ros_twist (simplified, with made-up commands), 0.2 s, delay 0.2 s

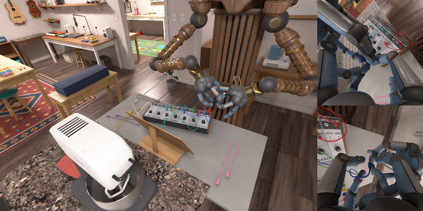R 491 78 275, -13 56 -82, 56 72 41, 49, tips 0 -34 179, 34 0 179, 0 34 179, -35 0 179. L 485 91 252, 19 -80 -58, -97 -23 0, 4, tips 0 10 163, 116 0 177, 0 -14 164, -116 0 177. Base. Camera 1343 325 879, -62 -51 -59, -58 81 -9

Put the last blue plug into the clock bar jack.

right_twist: {linear: {x: 0.000, y: 0.000, z: 0.000}, angular: {x: 0.00, y: 0.00, z: 0.00}}
right_gripper: {position: 0.034}
right_thumb: {thumb_x: 0.000, thumb_y: 0.017, thumb_z: 0.000}
right_index: {index_x: -0.016, index_y: 0.000, index_z: 0.000}
right_middle: {middle_x: 0.000, middle_y: -0.015, middle_z: 0.000}
right_ring: {ring_x: 0.016, ring_y: 0.000, ring_z: 0.000}
left_twist: {linear: {x: 0.000, y: 0.000, z: 0.000}, angular: {x: 0.00, y: 0.00, z: 0.00}}
left_gripper: {position: 0.000}
left_thumb: {thumb_x: 0.000, thumb_y: 0.000, thumb_z: 0.000}
left_index: {index_x: 0.000, index_y: 0.000, index_z: 0.000}
left_middle: {middle_x: 0.000, middle_y: 0.000, middle_z: 0.000}
left_ring: {ring_x: 0.000, ring_y: 0.000, ring_z: 0.000}
cmd_vel: {linear: {x: 0.000, y: 0.000}, angular: {z: 0.00}}
